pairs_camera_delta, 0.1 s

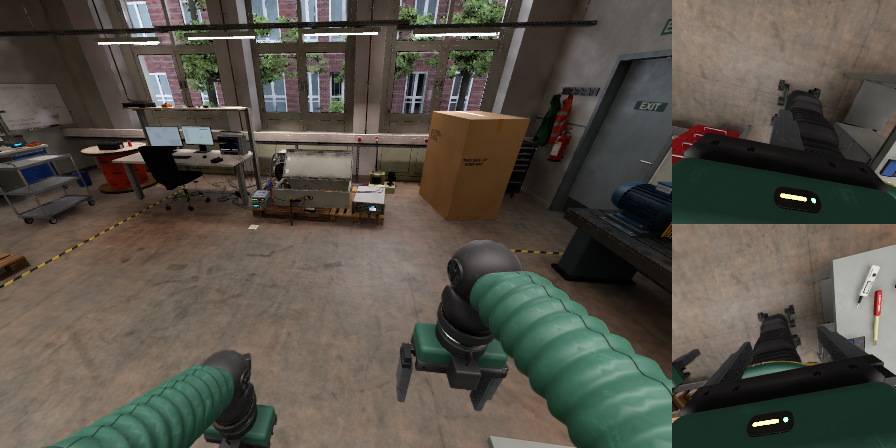R 170 283 414, 0 88 48, 99 5 -9, 110. L -165 451 492, 0 87 49, 99 5 -9, 0. Base. Head 6 29. Camera 1816, 0 -87 -49

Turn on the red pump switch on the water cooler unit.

R: position x=+0 y=+0 z=+0 rotation rx=+0.1 ry=+0.0 rz=+0.0 | L: position x=+0 y=+0 z=+0 grip=+1 | base forward=+54 left=+0 turn_left=+0.1 | head pan=-0.1 tilt=+0.1
